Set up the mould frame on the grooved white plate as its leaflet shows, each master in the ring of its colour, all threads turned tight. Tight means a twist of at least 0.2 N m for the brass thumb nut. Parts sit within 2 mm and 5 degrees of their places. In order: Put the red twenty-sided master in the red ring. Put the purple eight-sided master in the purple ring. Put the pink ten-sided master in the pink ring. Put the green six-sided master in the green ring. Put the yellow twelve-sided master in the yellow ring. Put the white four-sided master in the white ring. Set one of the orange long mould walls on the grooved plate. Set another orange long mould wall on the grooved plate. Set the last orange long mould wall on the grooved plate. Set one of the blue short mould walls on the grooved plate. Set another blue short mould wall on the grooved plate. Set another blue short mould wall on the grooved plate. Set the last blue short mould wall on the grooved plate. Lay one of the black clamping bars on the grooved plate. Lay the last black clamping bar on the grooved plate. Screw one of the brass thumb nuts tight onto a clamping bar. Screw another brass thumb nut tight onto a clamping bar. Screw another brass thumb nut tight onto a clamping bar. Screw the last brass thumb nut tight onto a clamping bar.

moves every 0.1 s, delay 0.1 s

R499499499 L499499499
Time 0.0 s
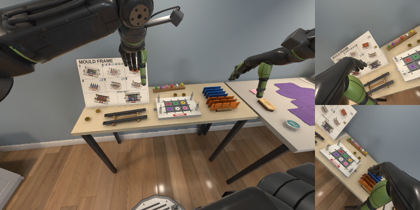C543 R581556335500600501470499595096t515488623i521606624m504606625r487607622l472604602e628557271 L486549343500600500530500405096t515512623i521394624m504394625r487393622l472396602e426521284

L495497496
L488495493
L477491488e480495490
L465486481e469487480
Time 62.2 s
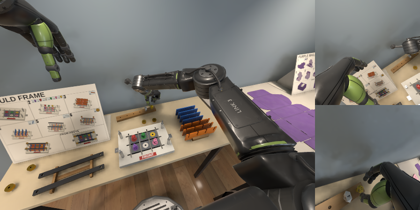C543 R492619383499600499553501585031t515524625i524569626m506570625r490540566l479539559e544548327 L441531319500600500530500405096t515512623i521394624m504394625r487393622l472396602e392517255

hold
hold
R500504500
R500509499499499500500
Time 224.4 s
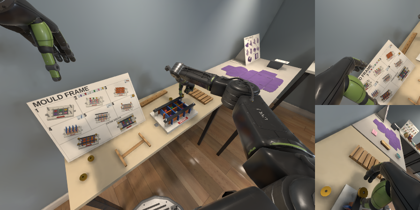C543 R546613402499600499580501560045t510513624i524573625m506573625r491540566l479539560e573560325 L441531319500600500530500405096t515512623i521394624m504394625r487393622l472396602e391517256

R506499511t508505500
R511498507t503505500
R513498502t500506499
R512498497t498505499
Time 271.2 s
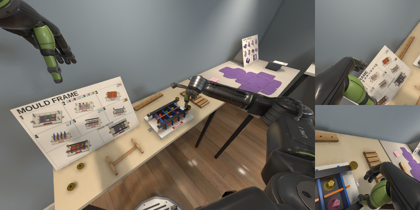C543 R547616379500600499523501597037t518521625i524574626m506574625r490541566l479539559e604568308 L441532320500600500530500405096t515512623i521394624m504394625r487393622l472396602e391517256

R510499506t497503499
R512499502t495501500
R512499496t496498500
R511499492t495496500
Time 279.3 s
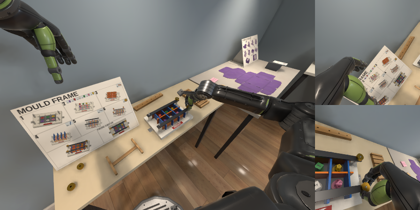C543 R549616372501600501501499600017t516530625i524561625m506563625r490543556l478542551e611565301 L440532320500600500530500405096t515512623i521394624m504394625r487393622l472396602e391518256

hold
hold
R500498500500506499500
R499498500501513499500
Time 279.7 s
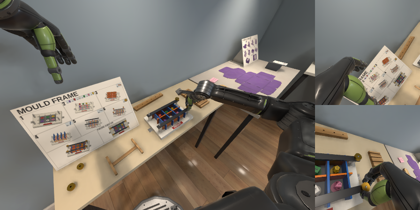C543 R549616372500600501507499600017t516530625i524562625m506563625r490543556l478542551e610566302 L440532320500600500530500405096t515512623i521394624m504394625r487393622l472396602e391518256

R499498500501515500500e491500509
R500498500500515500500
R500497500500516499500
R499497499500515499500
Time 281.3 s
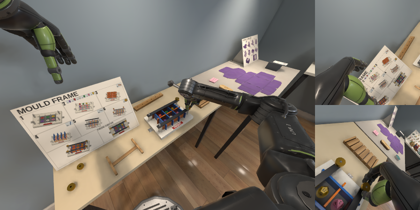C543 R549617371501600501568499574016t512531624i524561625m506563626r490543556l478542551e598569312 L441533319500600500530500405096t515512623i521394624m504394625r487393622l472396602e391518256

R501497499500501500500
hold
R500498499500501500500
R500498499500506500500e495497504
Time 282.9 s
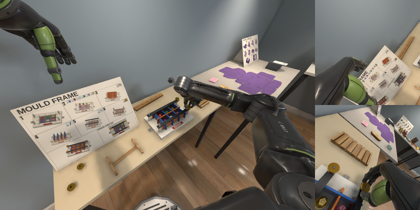C543 R549616371500600500582500557020t514528625i525563625m505564626r490543556l478542551e593570315 L441533319500600500530500405096t515512623i521394624m504394625r487393622l472396602e391518255

R500498499499479501500t500490500i500511500m501511500r500498504l501498503
R499499499499460501500t501491500i499509500m501508500r500499504l500499503
R500499499500452501500t501495500i499505500r500498507l500499504
R500499498500450501500t501500500l500499502e534490473
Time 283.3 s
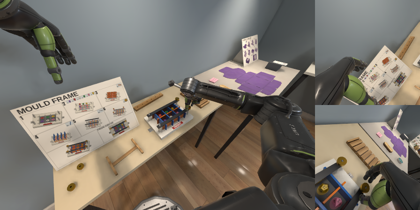C543 R549616372500600499554501584039t514519625i524573625m506573625r490541559l478541554e599568311 L441533319500600500530500405096t515512623i521394624m504394625r487393622l472396602e391518255

R500499498500450501500r500500504l501498504
R499499499500450501500m501500500r500500502l501499504
R499499499500454501500r500500502
R500499499500458501500
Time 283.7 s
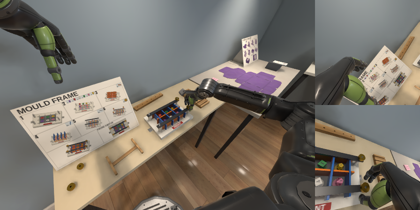C543 R549616372501600499482501598038t515520625i524573625m506574625r490540564l479539558e612565301 L440532320500600500530500405096t515512623i521394624m504394625r487393622l472396602e391518256

R500499499500460501500r500500501l500500501
R499499499500461502500r500500501
R499499499500461502500
R499499499500460501500
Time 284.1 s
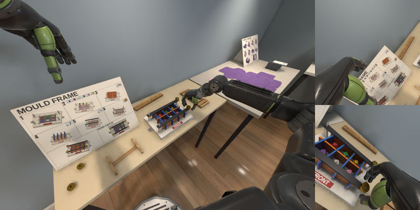C543 R549616372500600499429501571038t515520625i524573625m507574625r490540566l479539559e614564297 L440532320500600500530500405096t515512623i521394624m504394625r487393622l472396602e391518256

R500498499500459501500e486505515
R499498499500457501500
R499498499500453500500
R499499498500462500500
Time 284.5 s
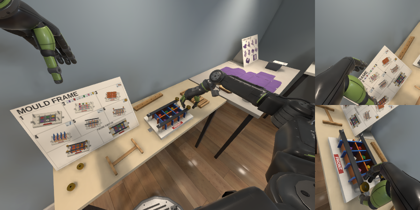C543 R549616372500600499401500515038t515520625i524573625m507574625r490540566l479539560e608566304 L440532320500600500530500405096t515512623i521394624m504394625r487393622l472396602e391518256

R499498498500481501500
hold
hold
R500499499
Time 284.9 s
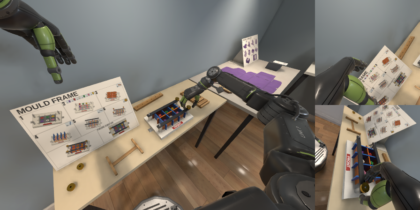C543 R549616371499600499401499488038t515520625i524573625m507574625r490540566l479539560e602568309 L441532319500600500530500405096t515512623i521394624m504394625r487393622l472396602e391517255

hold
hold
hold
R499499498501500499500t500505500i500495500m500495500
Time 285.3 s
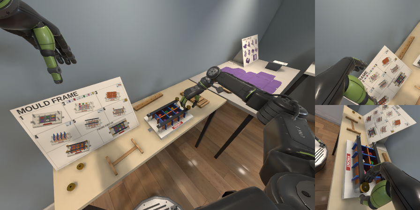C543 R549616372500600499401500489038t515520625i524573625m507574625r490540566l479539560e601568310 L440532319500600500530500405096t515512623i521394624m504394625r487393622l472396602e391517255

R500499498502500499500
R500498498502500499500t500505500i500495500m500495500
Rt500505500i500495500m500495500
Rt500505500i500495500m500495500
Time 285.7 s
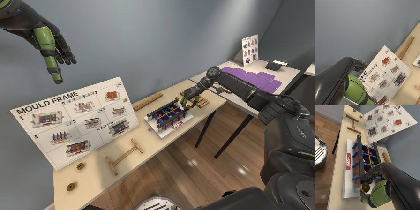C543 R549616371501600501401501489027t515525625i524568625m507568625r490540566l479539560e602568309 L441532319500600500530500405096t515512623i521394624m504394625r487393622l472396602e391517256

R500499499t500505500i500495500m500495500
Rt499500500i500495500m500495500
Rt500501500i500499500m500499500
Rt501513496i499495498m499494497r500500499l500500499
Rt502525491i498490496m499489494r500500497l501500497
Rt503532487i498486495m499485493
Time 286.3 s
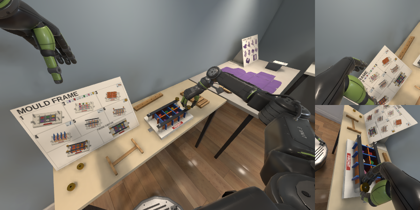C543 R549616371501600501401501489020t515529625i524563625m507564626r490540566l478539559e602568309 L441532319500600500530500405096t515512623i521394624m504394625r487393622l472396602e391517256

R499499499500501500500t503530488r500500497l501501497
R499498499501508500500i498486495m499484493r500500497l501500498
R499498499501515500500r500500497l500500498e512494491
R499498500500518501500r500500497l500500498
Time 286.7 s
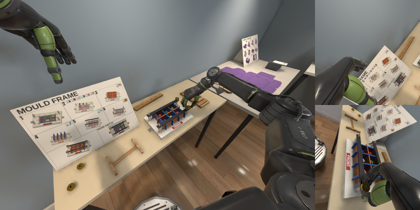C543 R549616371501600501400501494017t515531624i524562625m506564625r490540562l479540556e604568308 L441532319500600500530500405096t515512623i521394624m504394625r487393622l472396602e391517256

R500498500500519501500
R499498500501519500500r500501497l500501498
R499498500501517500500
R499498500501510500500
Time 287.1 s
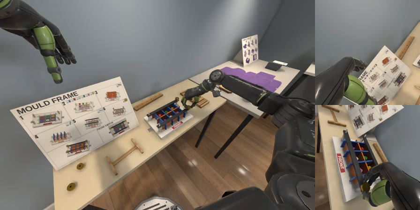C543 R549616371501600501402500521016t512531624i525561625m505563625r490540559l479540553e609566303 L440532320500600500530500405096t515512623i521394624m504394625r487393622l472396602e391517256

Rt510529488r499501498l500501498
R499498501500501500500
hold
R499498500501502500500t510529488i496487495r500502499
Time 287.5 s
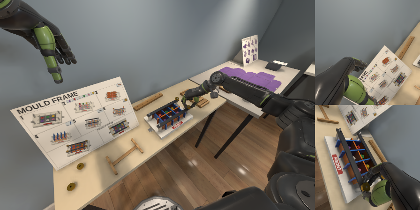C543 R549616371501600501405500530015t511531624i525561625m505563625r490542556l478541551e610566302 L440532320500600500530500405096t515512623i521394624m504394625r487393622l472396602e391518256

R499498500501508500500
R499498500500515500500
R500498501501518500500t511529488
R500498501501517500500
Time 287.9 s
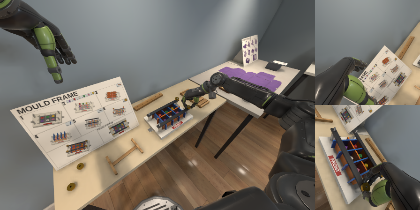C543 R549616371500600501409500541016t511531624i524561625m505563625r490543556l478541551e612565301 L440532320500600500530500405096t515512623i521394624m504394625r487393622l472396602e391518256

R500498501501511500500
Rt512530488
R500498501500502500500
hold
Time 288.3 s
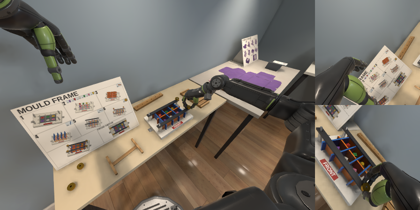C543 R549616371500600502416499554016t511531624i524561625m505563625r490543556l478541551e614564299 L440532320500600500530500405096t515512623i521394624m504394625r487393622l472396602e391518256

Rt513530487
R500498501501502500500
R500498501501507500500
R500498501501513499500
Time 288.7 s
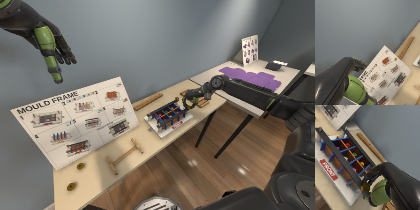C543 R549616371500600501417499555016t513531624i524561625m505563625r490543556l478541551e614564298 L440532320500600500530500405096t515512623i521394624m504394625r487393622l472396602e391518256

R500498501500516499500
R500498501500516500500
R501498501501516500500t513530487i496486495
R501498501501515500500
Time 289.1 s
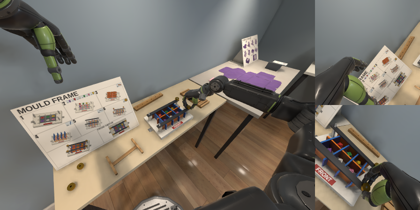C543 R549616371500600501429500571016t513531624i524560625m505564625r490543556l478541551e615564297 L440532320500600500530500405096t515512623i521394624m504394625r487393622l472396602e391518256

R501498502501510500500
hold
hold
R502498502500509499500t514531487
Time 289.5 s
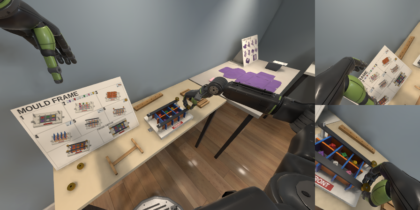C543 R549616371500600502439499579016t512530624i524560625m505563625r490543556l478541551e616564297 L440532320500600500530500405096t515512623i521394624m504394625r487393622l472396602e391518256

R502498502500515499500
R502498502501517500500
R504498502501517499500t504528488i498487495m500481492
R506498500500517499500t492512495i499490496m500485494
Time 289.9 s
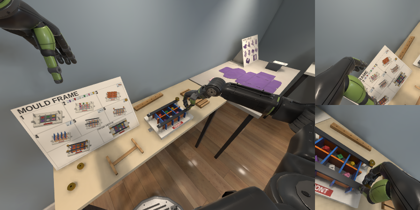C543 R548616371500600502453498588000t527548618i522556624m505561625r490543556l478541551e616564297 L440532320500600500530500405096t515512623i521394624m504394625r487393622l472396602e391518256

R505499497500515499500i499488496e498497503
R505499496500510499500t492510495m500488494
Rt492511495i499487495m500486494
Rm500485493
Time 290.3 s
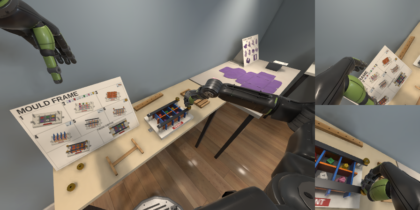C543 R548615372499600503471497596000t527551618i522557625m505559625r490543556l478541551e615563297 L441532319500600500530500405096t515512623i521394624m504394625r487393622l472396602e391517255

Rt492512495i498486495
Rt494511495
R505500497498501498500t494501499i499493497m499492495r500499502l500499501
Rt491483505i501506500m499504499r500498506l501499503
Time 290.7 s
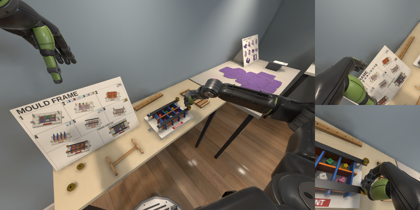C543 R548615372500600502471498596000t527551618i523557625m507559625r490543556l478541551e615563297 L441532319500600500530500405096t515512623i521394624m504394625r487393622l472396602e391517255

R505500496498500498500t489471506i501512500m500513500r500499506l501498507
Rt488467507i501514501m500514501r500498508l500499505
Rt486465505i500511500r500499505
Rt488476501i500505500m500503500r500499503l500500502
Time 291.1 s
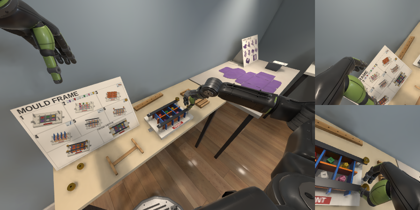C543 R549615371501600500471500596030t519526624i524570625m506572626r490541564l478539557e614563298 L441532319500600500530500405096t515512623i521394624m504394625r487393622l472396602e391517256

Rt497496500r500500501
Rt501505500
Rt503508500l501500501
R499498499
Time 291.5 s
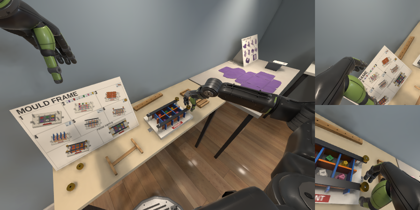C543 R549616371501600500471500596041t514517624i524573625m506573625r490540566l478539558e614563298 L440532320500600500530500405096t515512623i521394624m504394625r487393622l472396602e391517256

hold
R500498499500498500500l500500501
R500499499499484500500
R500499499499468499500
